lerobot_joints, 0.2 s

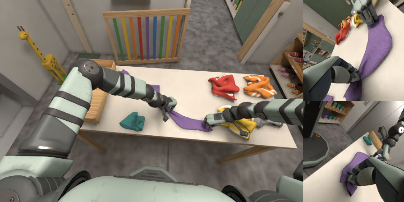R joints 109 47 16 97 -1 -31 -125, 406 -265 14, 0 1 -100, 0 100 1, 0, tips 12 33 105, 19 43 106, 2 41 105, -11 39 102. L joints 94 4 47 88 16 15 -60, 489 -65 14, 1 1 -100, -63 78 0, 0, tips 13 -33 106, 18 -44 106, 3 -41 105, -11 -39 102. Torso joints 747. Base. Head 5 58. Camera 122 5 686, 52 5 -85, 9 -100 0
{"right_j1.pos": 109.0, "right_j2.pos": 47.4, "right_j3.pos": 15.7, "right_j4.pos": 97.4, "right_j5.pos": -0.9, "right_j6.pos": -31.2, "right_j7.pos": -125.0, "right_grip.pos": 0, "right_thumb_x.pos": 11.9, "right_thumb_y.pos": 33.3, "right_thumb_z.pos": 105.1, "right_index_x.pos": 18.7, "right_index_y.pos": 42.9, "right_index_z.pos": 105.7, "right_middle_x.pos": 1.6, "right_middle_y.pos": 40.6, "right_middle_z.pos": 104.6, "right_ring_x.pos": -10.5, "right_ring_y.pos": 38.7, "right_ring_z.pos": 102.5, "left_j1.pos": 93.7, "left_j2.pos": 4.3, "left_j3.pos": 47.1, "left_j4.pos": 87.9, "left_j5.pos": 16.2, "left_j6.pos": 15.3, "left_j7.pos": -60.1, "left_grip.pos": 0, "left_thumb_x.pos": 12.6, "left_thumb_y.pos": -33.4, "left_thumb_z.pos": 105.8, "left_index_x.pos": 18.2, "left_index_y.pos": -44.0, "left_index_z.pos": 106.1, "left_middle_x.pos": 2.9, "left_middle_y.pos": -41.4, "left_middle_z.pos": 105.2, "left_ring_x.pos": -10.8, "left_ring_y.pos": -38.5, "left_ring_z.pos": 101.8, "t1.pos": 747.4, "forward.pos": 0.0, "left.pos": 0.0, "turn_left.pos": 0.0, "pan.pos": 5.1, "tilt.pos": 58.1}

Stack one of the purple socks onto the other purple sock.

{"right_j1.pos": 108.5, "right_j2.pos": 47.4, "right_j3.pos": 15.8, "right_j4.pos": 97.0, "right_j5.pos": -1.1, "right_j6.pos": -31.3, "right_j7.pos": -125.1, "right_grip.pos": 0, "right_thumb_x.pos": 16.6, "right_thumb_y.pos": 65.4, "right_thumb_z.pos": 88.5, "right_index_x.pos": 15.0, "right_index_y.pos": 23.1, "right_index_z.pos": 96.4, "right_middle_x.pos": 4.3, "right_middle_y.pos": 34.0, "right_middle_z.pos": 101.2, "right_ring_x.pos": -10.5, "right_ring_y.pos": 39.0, "right_ring_z.pos": 102.4, "left_j1.pos": 93.4, "left_j2.pos": 4.2, "left_j3.pos": 47.0, "left_j4.pos": 87.6, "left_j5.pos": 16.1, "left_j6.pos": 15.2, "left_j7.pos": -60.3, "left_grip.pos": 0, "left_thumb_x.pos": 16.3, "left_thumb_y.pos": -68.0, "left_thumb_z.pos": 88.0, "left_index_x.pos": 15.8, "left_index_y.pos": -23.7, "left_index_z.pos": 96.0, "left_middle_x.pos": 3.9, "left_middle_y.pos": -31.7, "left_middle_z.pos": 100.2, "left_ring_x.pos": -10.8, "left_ring_y.pos": -38.4, "left_ring_z.pos": 101.7, "t1.pos": 747.0, "forward.pos": -0.1, "left.pos": 0.1, "turn_left.pos": 0.0, "pan.pos": 5.1, "tilt.pos": 58.1}
